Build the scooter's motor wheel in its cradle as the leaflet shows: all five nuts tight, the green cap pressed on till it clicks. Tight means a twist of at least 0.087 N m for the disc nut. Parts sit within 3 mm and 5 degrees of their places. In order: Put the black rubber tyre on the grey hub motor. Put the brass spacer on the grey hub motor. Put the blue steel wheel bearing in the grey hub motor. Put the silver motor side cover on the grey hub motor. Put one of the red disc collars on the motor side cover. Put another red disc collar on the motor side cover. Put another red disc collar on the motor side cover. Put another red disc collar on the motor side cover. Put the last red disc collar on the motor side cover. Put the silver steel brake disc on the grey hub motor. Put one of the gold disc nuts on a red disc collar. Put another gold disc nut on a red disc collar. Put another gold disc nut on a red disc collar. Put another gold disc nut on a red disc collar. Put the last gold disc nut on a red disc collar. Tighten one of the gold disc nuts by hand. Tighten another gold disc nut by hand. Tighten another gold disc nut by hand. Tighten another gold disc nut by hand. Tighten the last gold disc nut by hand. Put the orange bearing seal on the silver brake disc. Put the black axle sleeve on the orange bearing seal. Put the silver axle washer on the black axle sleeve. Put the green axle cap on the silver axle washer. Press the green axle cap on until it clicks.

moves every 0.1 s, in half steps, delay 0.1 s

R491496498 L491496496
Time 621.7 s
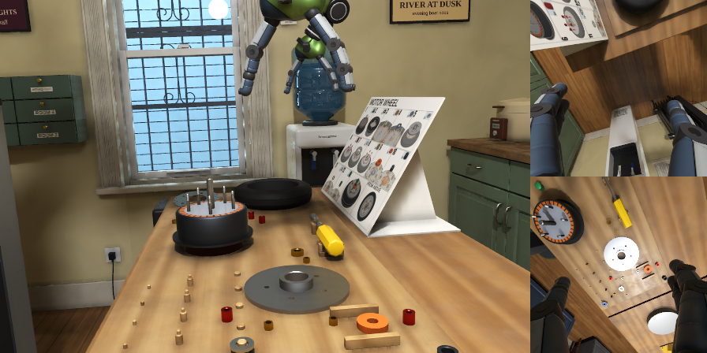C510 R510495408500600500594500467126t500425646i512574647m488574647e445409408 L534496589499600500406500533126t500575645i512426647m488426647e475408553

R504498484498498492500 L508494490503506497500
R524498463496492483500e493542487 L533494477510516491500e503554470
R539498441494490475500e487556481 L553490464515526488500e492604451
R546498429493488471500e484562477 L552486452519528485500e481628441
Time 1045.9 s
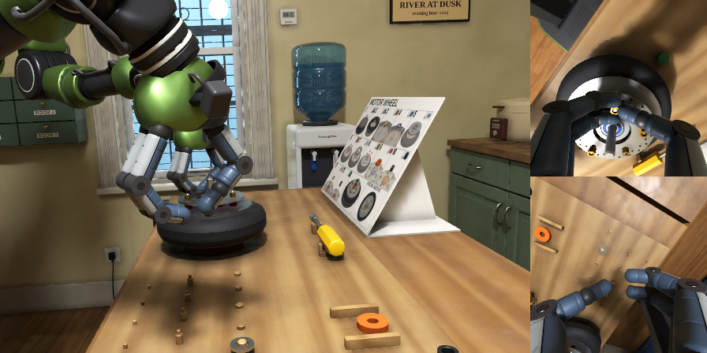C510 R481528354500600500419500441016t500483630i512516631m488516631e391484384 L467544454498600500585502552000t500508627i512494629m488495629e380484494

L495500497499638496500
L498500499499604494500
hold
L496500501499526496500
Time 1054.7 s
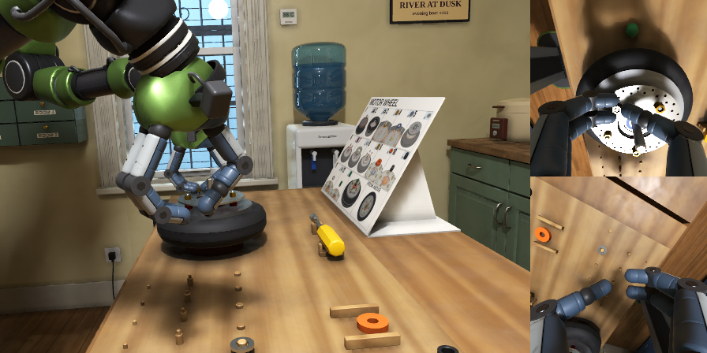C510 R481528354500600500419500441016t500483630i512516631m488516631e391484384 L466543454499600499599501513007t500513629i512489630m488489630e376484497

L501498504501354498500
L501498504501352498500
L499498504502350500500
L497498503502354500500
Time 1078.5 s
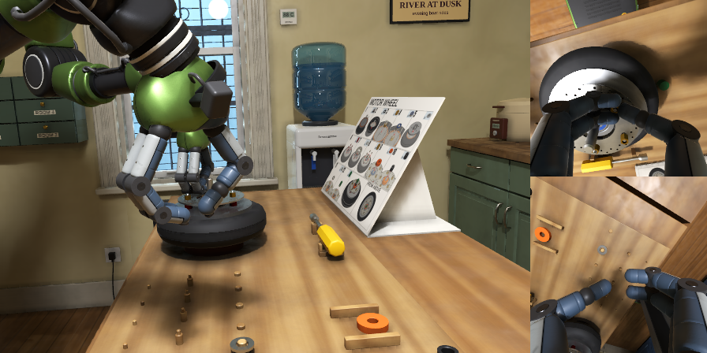C510 R481528354500600500419500441016t500483630i512516631m488516631e391484384 L467544455500600500540500592000t500507627i512494629m488494628e387483489

L499500496500648498500
L497500497500650498500
L495500497499646496500
L495500497499640496500
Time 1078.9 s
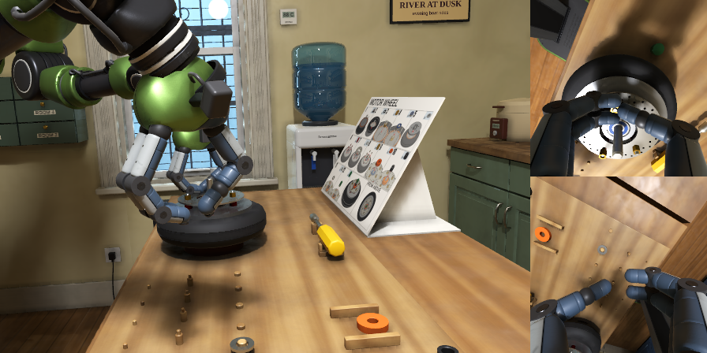C510 R481528354500600500419500441016t500483630i512516631m488516631e391484384 L467544454498600500594502534000t500508627i512494629m488495629e378484496

L498500499499604494500
L498500500499560494500
L496500501499526496500
hold
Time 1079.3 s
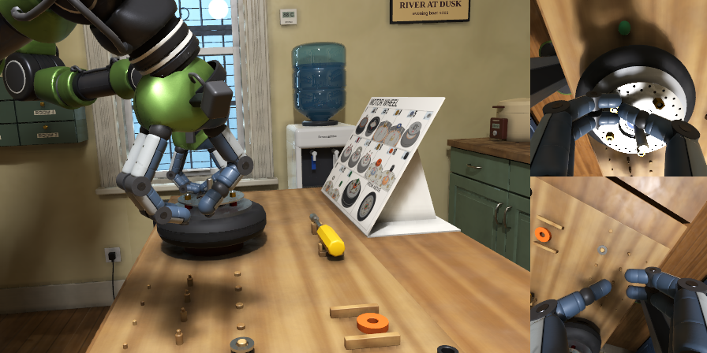C510 R481528354500600500419500441016t500483630i512516631m488516631e391484384 L467544454500600500598500480000t500507627i512494629m488495629e374484498

hold
hold
hold
L494496501t500495498
L495494503500492500500t500499500i500499500m500498501
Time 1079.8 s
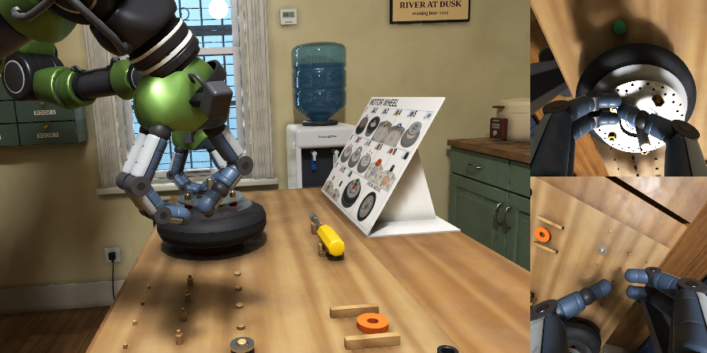C510 R481528354500600500419500441016t500483630i512516631m488516631e391484383 L467544454500600500598500478000t500507627i512494629m488495629e373484498

L495494503500458500500t500504501i500495501m500494501
L495494503500416500500t500506501i500494501m500493501
L495496505500382500500t500505501i500494501m500493501
L499496504500362500500t500504501m500496501
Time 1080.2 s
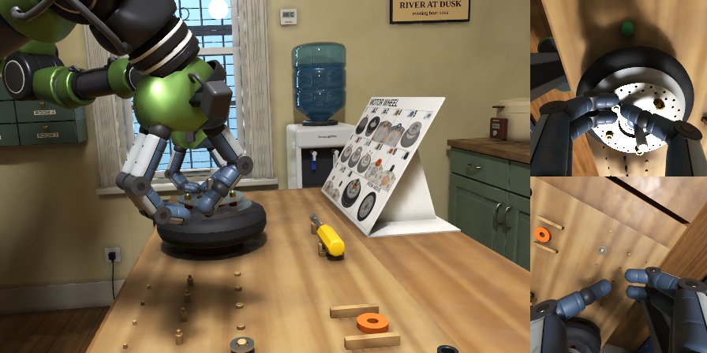C510 R481528354500600500419500441016t500483630i512516631m488516631e391484384 L466543454499600500600501504006t500512629i512490630m488490630e376484497

L499498504501354498500
L500498502501352498500
L499498502502352500500
L499498502502354500500t500499500i500501500
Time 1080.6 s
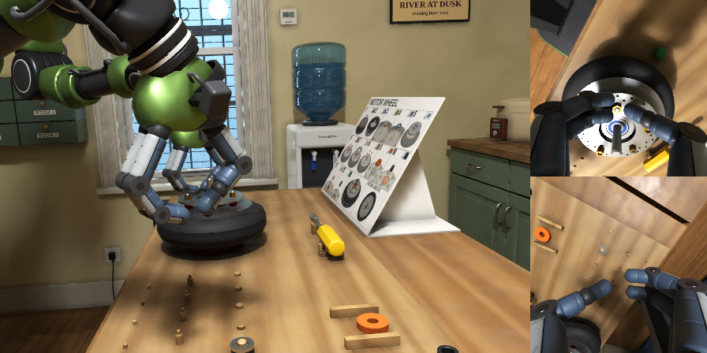C510 R481528354500600500419500441016t500483630i512516631m488516631e391484383 L466543454500600499566501575011t500515630i512487631m488487630e385484490

L497498503502388501500
L497498503502434501500
hold
hold
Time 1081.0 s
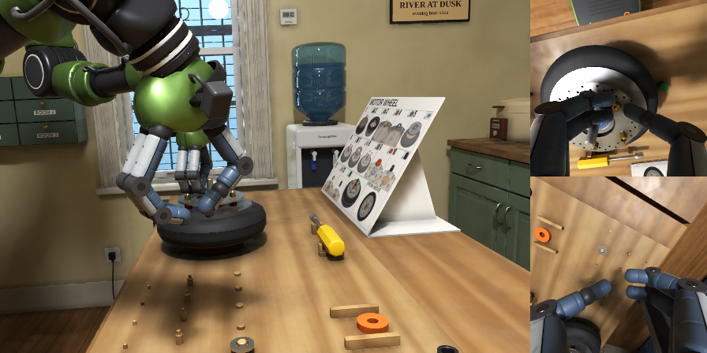C510 R481528353500600500419500441016t500483630i512516631m488516631e391484384 L466543455501600500514500599009t500514629i512488631m488487630e392483486

hold
hold
Lt500495500i500505500m500505500
L499502502
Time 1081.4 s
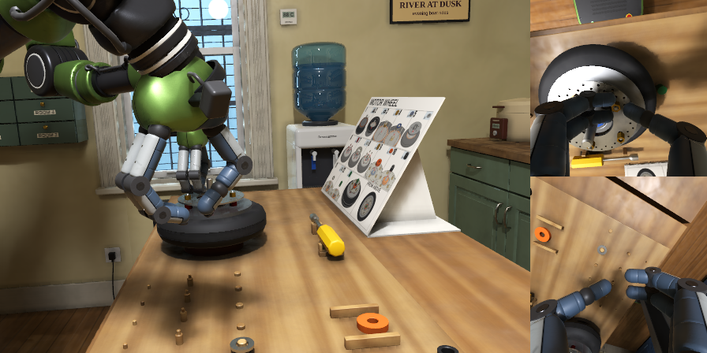C510 R481528354500600500419500441016t500483630i512516631m488516631e391484384 L466543455500600500512500599007t500513630i512489631m488488630e392482486

Lt500495500i500505500m500505500
L497504503t500499500m500505500
L496504501i500501499m500500499
L498506500500506500500t500497498i500503498m500501499
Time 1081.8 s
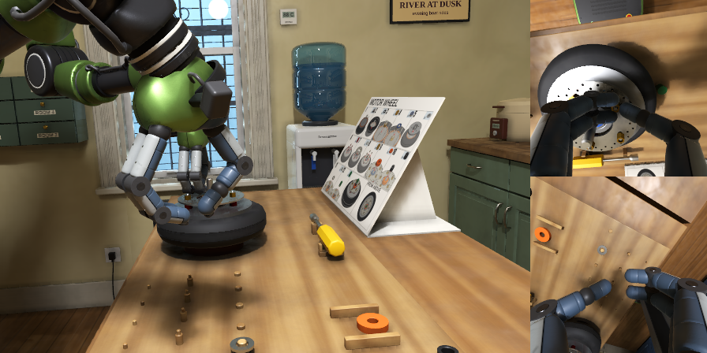C510 R481528354500600500419500441016t500483630i512516631m488516631e391484384 L466543455500600500513500599000t500509630i512492631m488493631e392482486

L498506500500546500500t500494496i500505497m500503498
L500504500500590500500t500493496i500506497m500504498
L500502498500628500500
L499502496500644500500
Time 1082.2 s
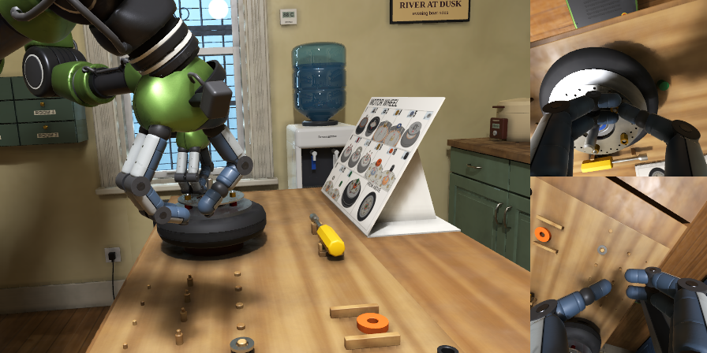C510 R481528354500600500419500441016t500483630i512516631m488516631e391484384 L467544455500600500539500592000t500507627i512496629m488494629e387483489

L499500496500650498500i500502499
L497500497500650498500
L495500495499646496500
L495500497499638496500
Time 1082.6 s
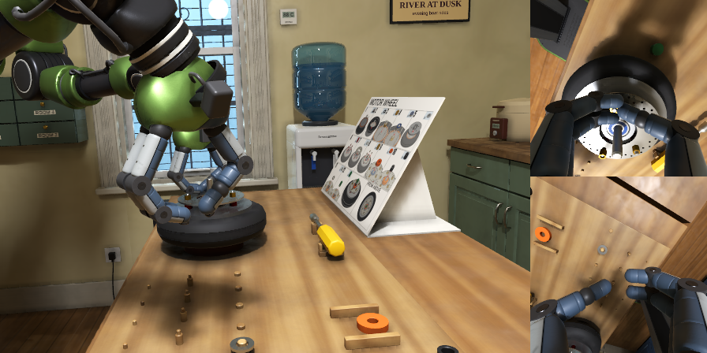C510 R481528354500600500419500441016t500483630i512516631m488516631e391484384 L467544454498600500594502533000t500507627i512497628m488494629e378484496

L495500497499604494500
hold
L494500501499526496500
L494500501
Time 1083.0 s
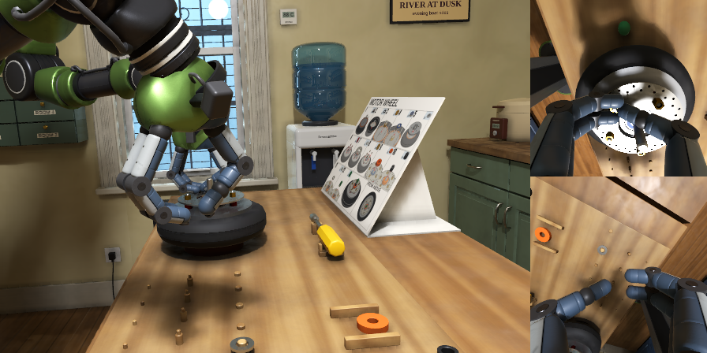C510 R481528354500600500419500441016t500483630i512516631m488516631e391484384 L467544454500600500598500480000t500507628i512497628m488495629e374484498

hold
hold
L494498501i500500499
L494494501500492500500t500499499i500497500m500499500
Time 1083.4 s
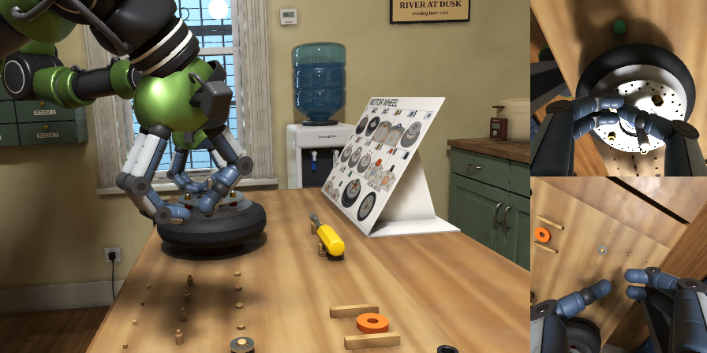C510 R481528354500600500419500441016t500483630i512516631m488516631e391484384 L467544454500600500598500478000t500507627i512497628m488495629e373484498

L493494504500458500500t500504501i500493502m500495501
L493496504500418500500t500506502i500491503m500493502
L495498503500382500500t500506502i500491503m500493502
L497498505502362500500m500495501
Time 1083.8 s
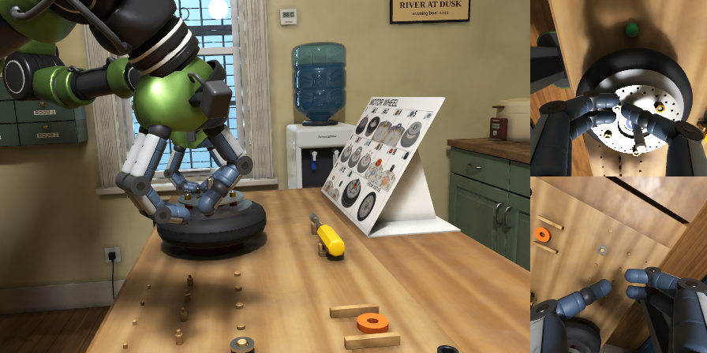C510 R481528354500600500419500441016t500483630i512516631m488516631e391484384 L466543454499600499599501513007t500513629i512489631m488489631e375484497

L501498504502354500500t500503501i500498500m500498500
L501498504502352500500
L499498502502350500500i500501500m500501500
L497498503502354500500t500501500
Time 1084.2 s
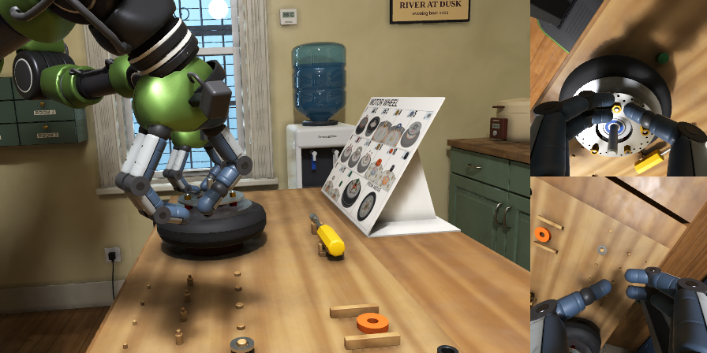C510 R481528354500600500419500441016t500483630i512516631m488516631e391484383 L466543454500600499558501581011t500515630i512487631m488487631e385484490

L497498503502388500500
L497498503502434501500t500499500
hold
hold
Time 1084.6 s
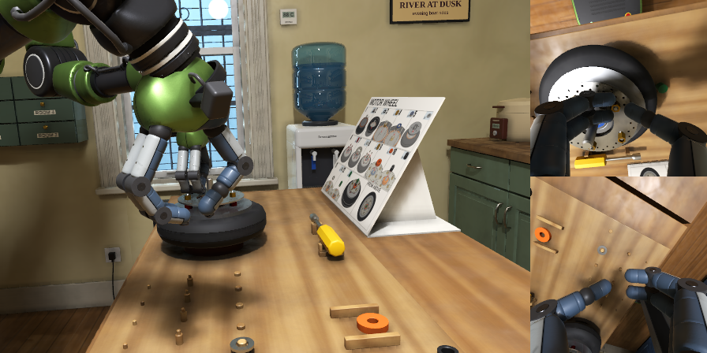C510 R481528353500600500419500441016t500483630i512516631m488516631e391484384 L466543455501600500513500599010t500515630i512488631m488488631e392483486

Lt500499500
hold
Lt500495500i500505500m500505500
Lt500495500
L498502500t500495500i500505500m500505500
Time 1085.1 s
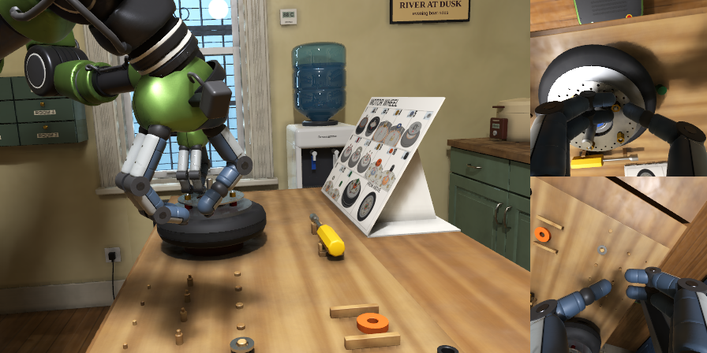C510 R481528354500600500419500441016t500483630i512516631m488516631e391484384 L466543455500600500512500599005t500511630i512490631m488490631e393482486

L498504500t500495500i500505500m500505500
Lt500498499i500501499m500501499
L498506500t500496497i500502498m500503498
L498506500500516500500t500494495i500504496m500504496
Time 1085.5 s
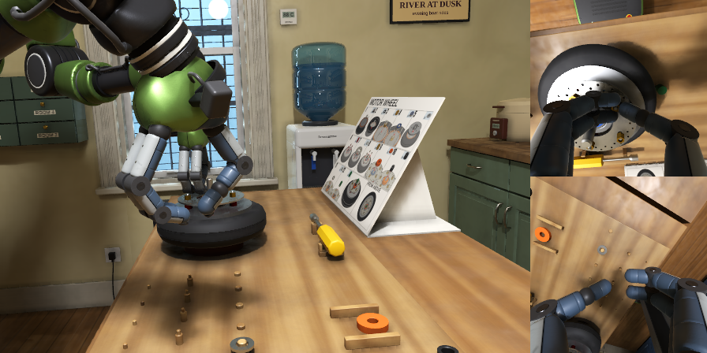C510 R481528354500600500419500441016t500483630i512516631m488516631e391484384 L466543455500600500512500599000t500509630i512493631m488492631e393482486

L498504500500560500500
L500502498500604500500t500494497i500505498m500505498
L500502498500634500500t500494497
L500502498500646498500
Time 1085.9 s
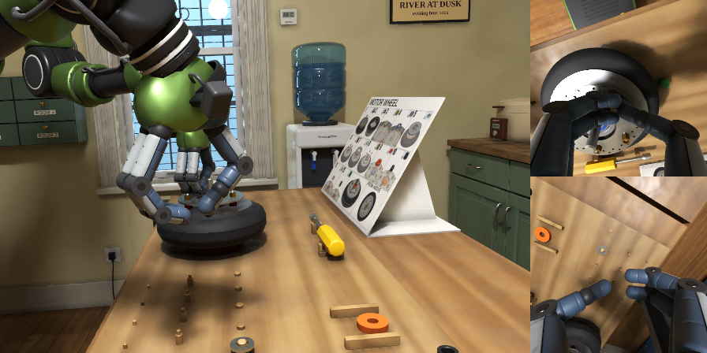C510 R481528354500600500419500441016t500483630i512516631m488516631e391484384 L467544455499600500545501589000t500507627i512495629m488495629e387484489

L497502497500650498500
L497502497500648498500
L495502497499644496500
L495500497499630496500
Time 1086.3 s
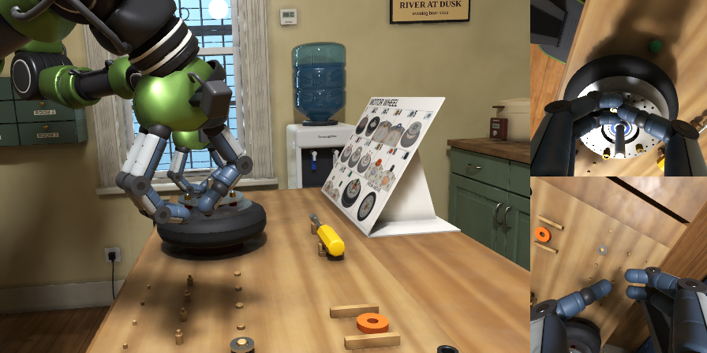C510 R481528354500600500419500441016t500483630i512516631m488516631e391484384 L467544454498600500596502528000t500507627i512496629m488496629e377484496

L496500499499592494500
hold
hold
hold
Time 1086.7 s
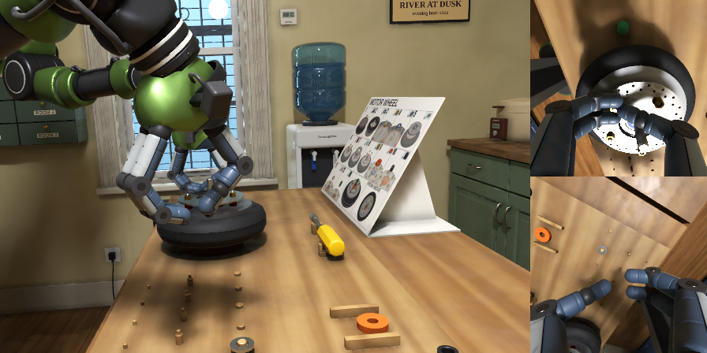C510 R481528354500600500419500441016t500483630i512516631m488516631e391484384 L467544454500600500598500479000t500507628i512496629m488496629e374484498

hold
hold
L494498501t500496498i500501499m500500499
L495494503500494500500t500501500i500497500m500496500
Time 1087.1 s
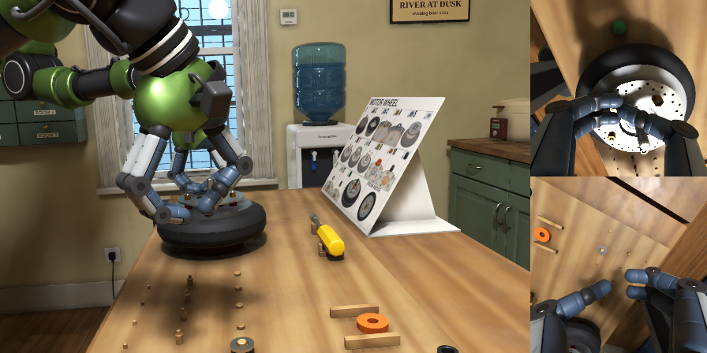C510 R481528354500600500419500441016t500483630i512516631m488516631e391484384 L467544454500600500598500478000t500507628i512496629m488496629e373484498

L493494504500458502500t500505501i500493501m500493501
L493496504500418502500t500506502i500493501m500492502
L495498505500382500500t500506501i500493501m500492502
L499498504501362498500t500504501i500496501
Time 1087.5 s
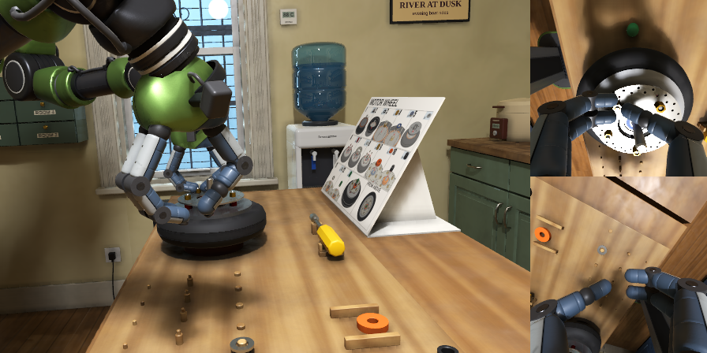C510 R481528354500600500419500441016t500483630i512516631m488516631e391484384 L466543454499600500599501513008t500513629i512489630m488488630e376484497

L501498504501354498500i500499500m500499500
L501498504501352498500
L499498502502350500500m500501500
L497498503502354500500
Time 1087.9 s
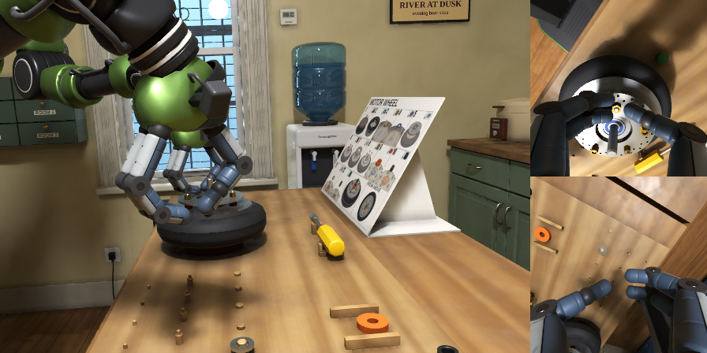C510 R481528354500600500419500441016t500483630i512516631m488516631e391484383 L466543455500600499558501581010t500515629i512487630m488487630e385484490

L497498503502388501500
L497498503502434501500t500500501
Lt500499500
hold
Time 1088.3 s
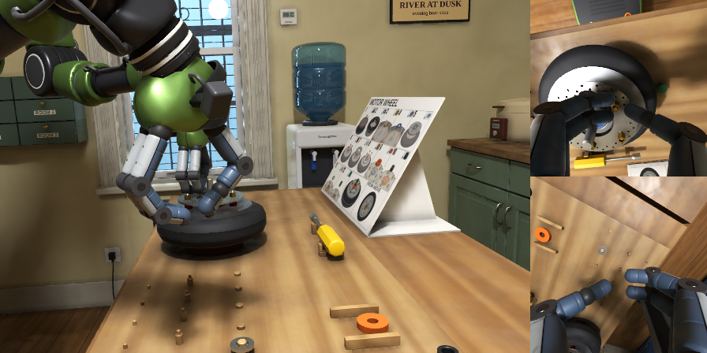C510 R481528353500600500419500441016t500483630i512516631m488516631e391484384 L466543455501600500513500599010t500515630i512487630m488488630e392483486

hold
hold
L498500500t500495499i500505500m500505500
L498502500t500495500
Lt500495500i500505500m500505500
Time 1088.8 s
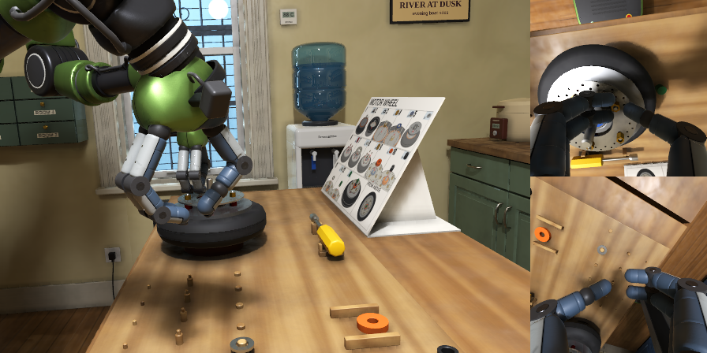C510 R481528354500600500419500441016t500483630i512516631m488516631e391484384 L466543455500600500512500599005t500512629i512489630m488490630e393482486

L498504500t500495500i500505500m500505500
Lt500499499i500501499m500500499
L498506500498508500500t500497497i500502498m500501498
L500506500498546500500t500494496i500504497m500503497
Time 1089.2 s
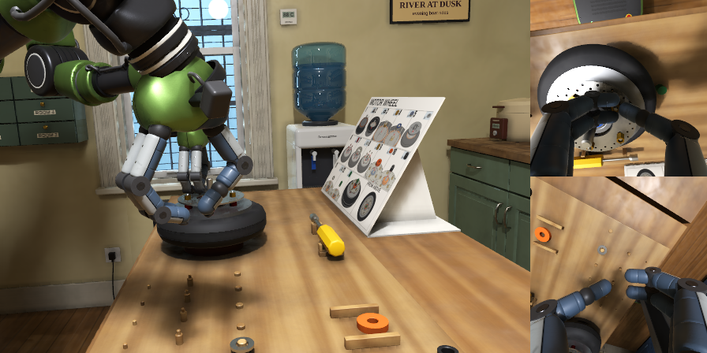C510 R481528354500600500419500441016t500483630i512516631m488516631e391484384 L466543455500600500512500599000t500509629i512492631m488493630e393482486

L500504500498590500500t500494496m500504498
L500502498500626500500i500504498
L499500496500644498500
L499500496501650498500t500495498
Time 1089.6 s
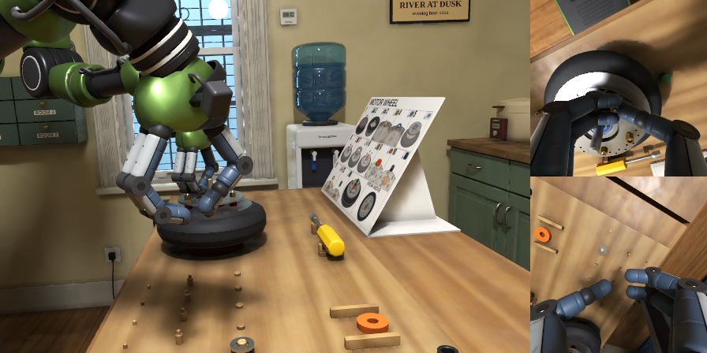C510 R481528354500600500419500441016t500483630i512516631m488516631e391484384 L467544455499600499556501583000t500507627i512495629m488495628e385484491

L499500496501650498500
L497500495501646496500
L495500497499638496500
L495500497499604494500
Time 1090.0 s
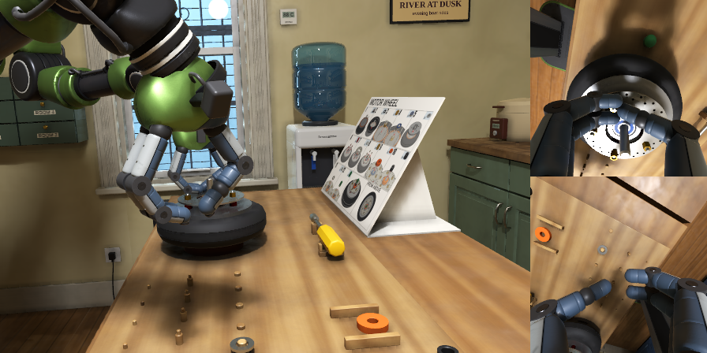C510 R481528354500600500419500441016t500483630i512516631m488516631e391484384 L467544454498600501599502514000t500507627i512496628m488495628e376484497

hold
L496500501499526496500
Li500502499m500503499
hold
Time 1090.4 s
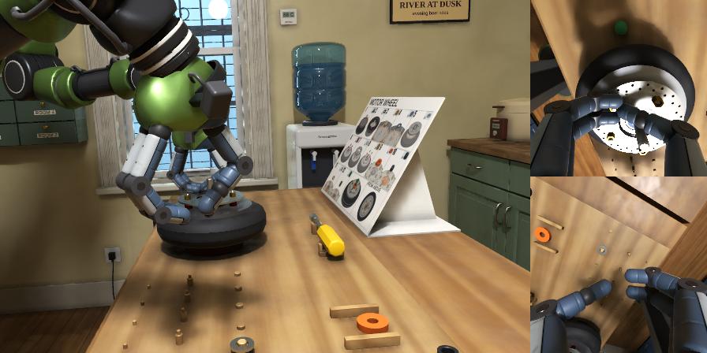C510 R481528354500600500419500441016t500483630i512516631m488516631e391484384 L467544454500600500598500479000t500507627i512496628m488495628e374484498

hold
Lt500495497
L494500501t500495498
L494496501t500499500i500498501m500498501
L492494502500484500500t500505502i500494502m500493502
L493494504500446502500t500507502i500492502m500491502
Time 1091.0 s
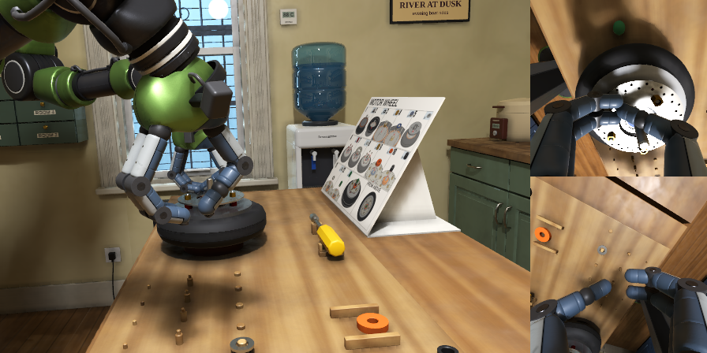C510 R481528354500600500419500441016t500483630i512516631m488516631e391484384 L467543454500600500598500478000t500507628i512495629m488496629e373484498

L493496504500406502500t500506501i500492502m500491502
L497498503500374500500t500504501i500493502m500493502
L501498504500360498500i500497501m500498501
L501498504501352498500i500499500
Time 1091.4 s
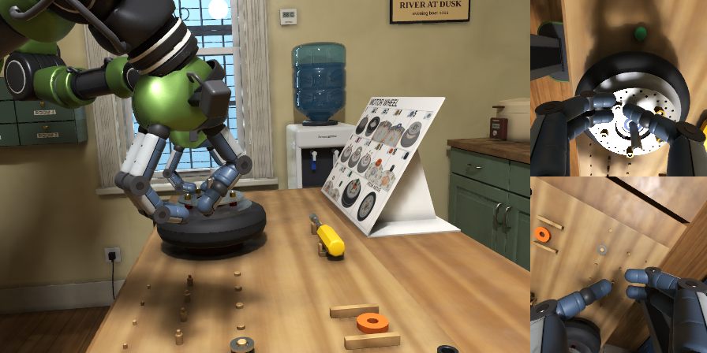C510 R481528354500600500419500441016t500483630i512516631m488516631e391484383 L466543454499600500596501528010t500514629i512487631m488486631e378484495

L501498504501352498500i500501500m500501500
L497498503502350500500t500499500
L497498503502362501500
L495498503502402501500
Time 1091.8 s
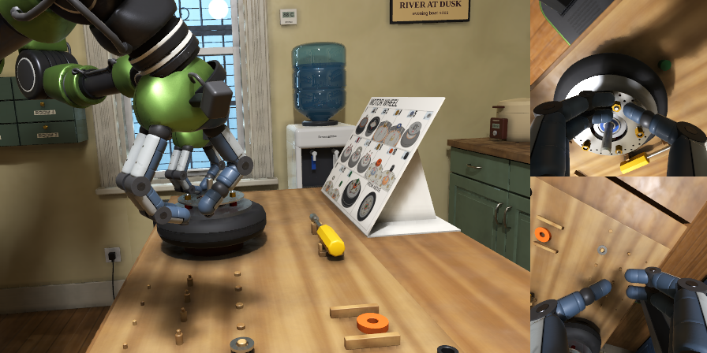C510 R481528354500600500419500441016t500483630i512516631m488516631e391484383 L466543454501600499544501590009t500514629i512487631m488487631e389483488

L497498503502446501500
L497498503
hold
hold
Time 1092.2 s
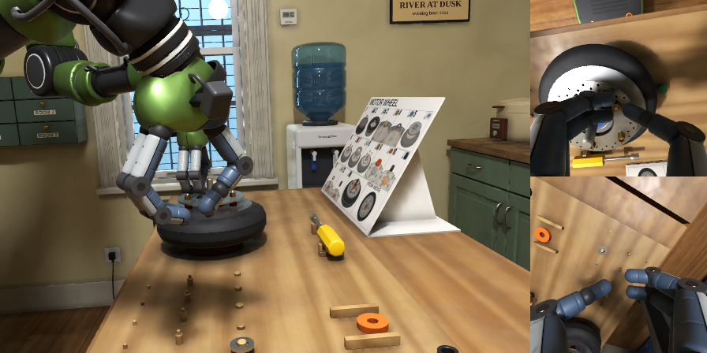C510 R481528353500600500419500441016t500483630i512516631m488516631e391484384 L466543455501600500512500599009t500513629i512488631m488487631e392483486

Lt500499500i500501500m500501500
Lt500495500i500505500m500506500
L499502502
L497504503t500495500i500505500m500506500
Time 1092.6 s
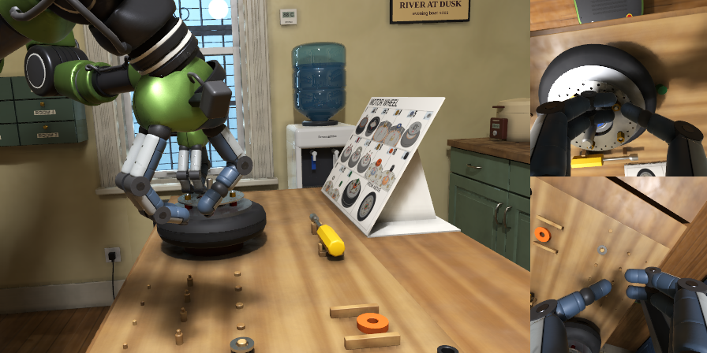C510 R481528354500600500419500441016t500483630i512516631m488516631e391484384 L466543455500600500512500599002t500510630i512491631m488491631e393482486

L496504501t500499500m500502500
L496504501t500498498i500501499m500502498
L496506501500508500500t500495496i500503497m500503497
L498506500500546500500t500493495i500504496m500505496
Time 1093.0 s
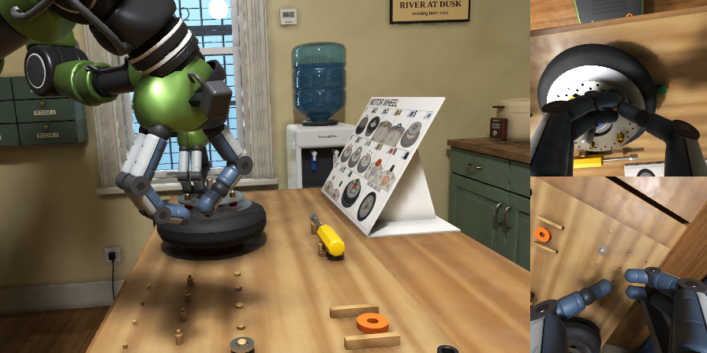C510 R481528354500600500419500441016t500483630i512516631m488516631e391484384 L466544455500600500513500599000t500508628i512493630m488493630e392482486

L498504500500592500500
L500502498500626500500i500504498m500504498
L500500498500644500500t500495498
L497500497500648498500i500503499
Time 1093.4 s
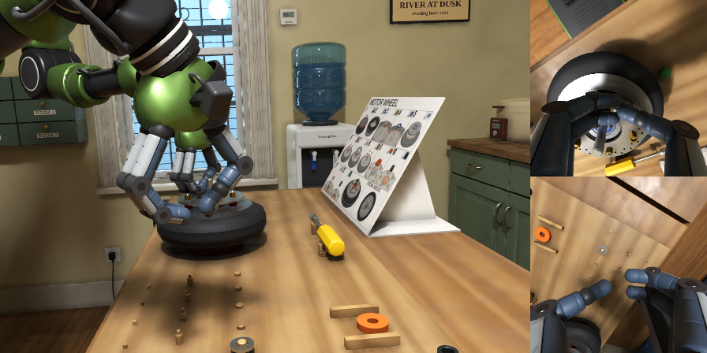C510 R481528354500600500419500441016t500483630i512516631m488516631e391484384 L467544455499600499565501576000t500507627i512494628m488495629e385484491

L497500497500650498500
L497500497499646496500
L495502497499640496500
L496500499499604494500
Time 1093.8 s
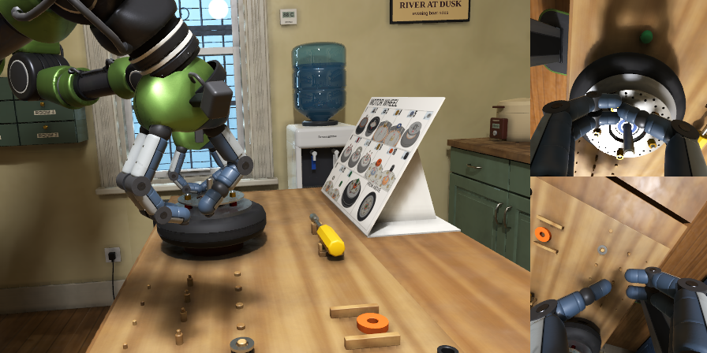C510 R481528354500600500419500441016t500483630i512516631m488516631e391484384 L467544454498600500600502504000t500507628i512495628m488496628e376484497

L496500501499560494500
hold
L496502501500508498500
hold
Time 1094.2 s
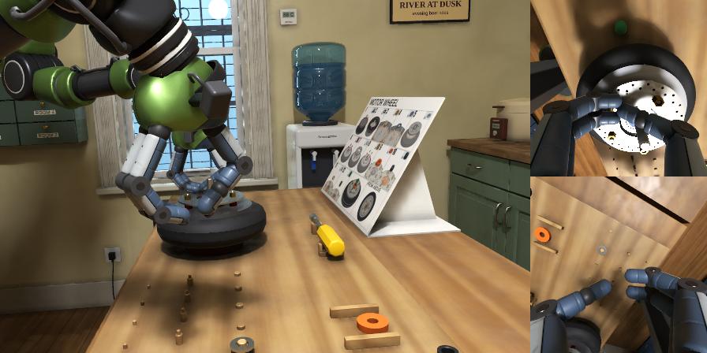C510 R481528353500600500419500441016t500483630i512516631m488516631e391484384 L467544454500600500598500479000t500507628i512495629m488496628e373484498

hold
L495498503
L495494503500494500500t500499499i500499500m500498501
L495494503500458500500t500504501i500495501m500494502
L493496504500418502500t500507502i500493502m500491503
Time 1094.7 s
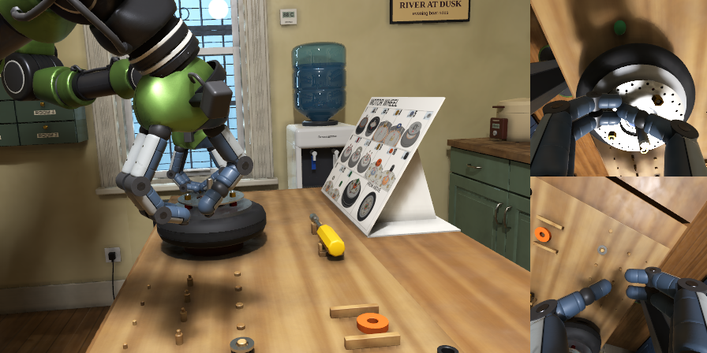C510 R481528354500600500419500441016t500483630i512516631m488516631e391484383 L467543454500600500598500480000t500507628i512495628m488496628e374484498

L495498505500382500500t500506502i500493503m500491503
L499498504502364500500t500505501i500496501
L501498504501354498500m500498500
L500498502501350498500
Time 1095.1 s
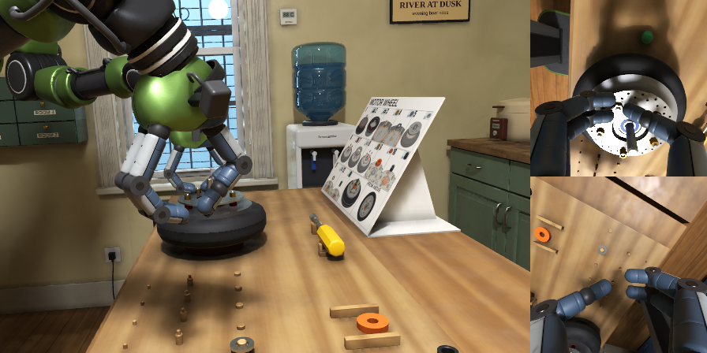C510 R481528354500600500419500441016t500483630i512516631m488516631e391484383 L466543454499600499591501541010t500514630i512488631m488487631e380484494

L499498502502350500500
L497498503502354500500t500500501
L497498503502388501500t500499500
L497498503502434501500
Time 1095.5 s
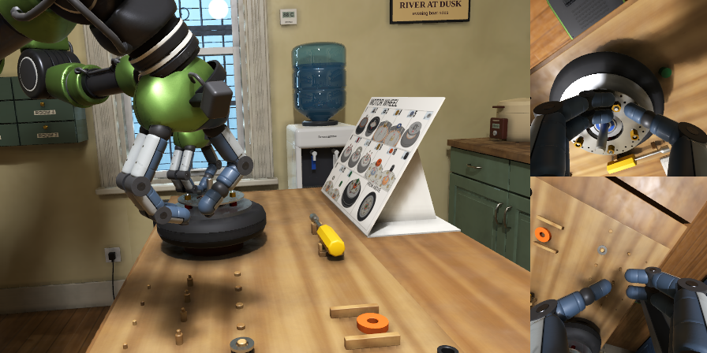C510 R481528353500600500419500441016t500483630i512516631m488516631e391484384 L466543455501600499531501595011t500515630i512487630m488487631e390483487

Lt500499500
hold
hold
hold
